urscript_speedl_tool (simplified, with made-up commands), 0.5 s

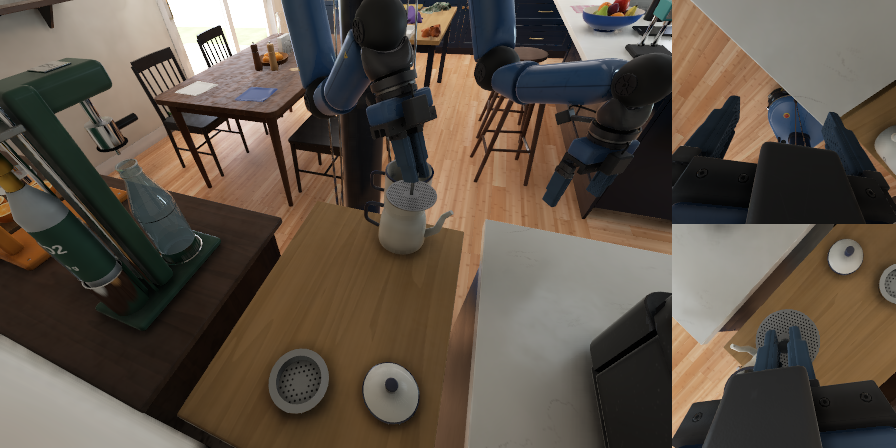R 112 301 417, 25 88 -41, -85 -1 -53, 13. L 462 426 486, 0 100 0, -97 0 -22, 94. Base. Camera 582, -5 70 71, 100 7 0

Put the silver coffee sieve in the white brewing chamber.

right: speedl(in_tool([-0.126, -0.125, -0.059, 0.06, 0.00, -0.12]), a=5)
right: rq_move(255)
left: speedl(in_tool([0.000, 0.000, 0.000, 0.00, 0.00, 0.00]), a=5)
left: rq_move(0)
set_base([0.000, 0.000, 0.000])
